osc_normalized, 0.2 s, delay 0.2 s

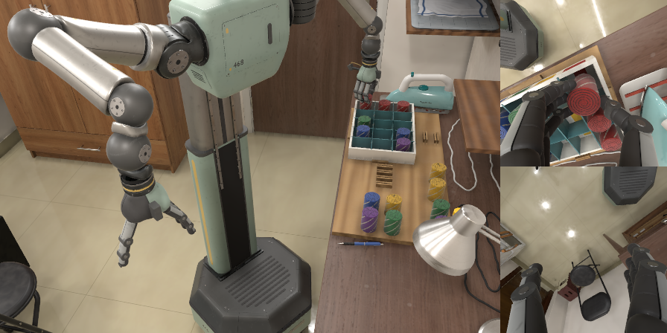R 420 -523 1187, 0 0 -100, 0 100 0, 126, tips 0 -75 145, 23 74 147, 0 74 147, -23 74 147. L 32 678 874, 0 0 -100, -10 99 0, 44, tips 0 32 144, 23 -20 146, 0 -30 146, -23 -20 147. Base. Camera 1081 -757 1880, -63 47 -61, 64 76 -7

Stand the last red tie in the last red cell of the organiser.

[0.000, 0.000, 0.000, 0.000, 0.000, 0.000, -1.00, 0.000, 0.000, 0.000, 0.000, 0.000, 0.000, 0.000, 0.000, 0.000, 0.000, 0.000, 0.000, 0.001, -0.001, -0.027, 0.000, 0.000, 0.000, 0.53, 0.000, 0.016, 0.011, 0.000, -0.008, 0.003, 0.000, -0.006, 0.003, 0.000, -0.008, 0.003, 0.000, 0.000, 0.000]
